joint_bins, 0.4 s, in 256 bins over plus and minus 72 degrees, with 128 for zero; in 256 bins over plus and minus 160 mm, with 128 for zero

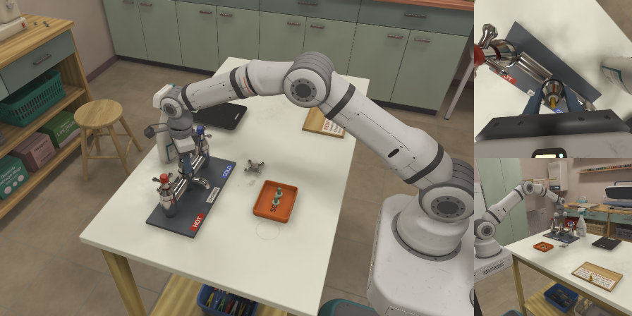R joints 1 53 65 0 62 135, 750 -15 116, 1 0 -100, 69 -72 0, 44. Torso joints 580. Base. Camera 279 728 900, 28 -70 -66, -93 -36 -1

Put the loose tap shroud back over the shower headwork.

128 129 128 128 128 128 140 128 128 128 128
